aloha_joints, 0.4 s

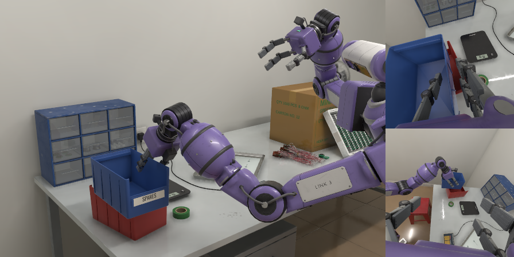R joints 36 93 66 131 -67 90 29, 407 -237 526, 71 42 -57, 53 -85 4, 128. L joints 91 14 -2 74 31 -91 164, 805 -58 223, 47 -44 -76, -71 -71 -2, 42. Torso joints 357. Camera 508 1139 687, 12 -96 -27, -99 -12 0
[1.581, 0.246, -0.035, 1.296, 0.534, -1.582, 2.868, 0.33, 0.624, 1.621, 1.156, 2.291, -1.177, 1.562, 0.507, 1.00, 0.357]

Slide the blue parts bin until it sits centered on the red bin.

[1.581, 0.246, -0.034, 1.297, 0.534, -1.582, 2.868, 0.00, 0.624, 1.622, 1.156, 2.291, -1.177, 1.562, 0.507, 1.00, 0.357]
